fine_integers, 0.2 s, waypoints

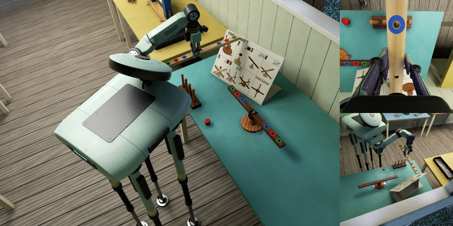R 619 110 310, 0 1 -100, 46 89 1, 31. Base. Camera -397 -701 1317, 44 49 -75, 62 -77 -14
61885,10976,30957,7472,30513,212,3133,0,0,0

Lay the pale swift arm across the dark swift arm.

57986,1447,28957,7968,30392,16,1883,-7,6,0
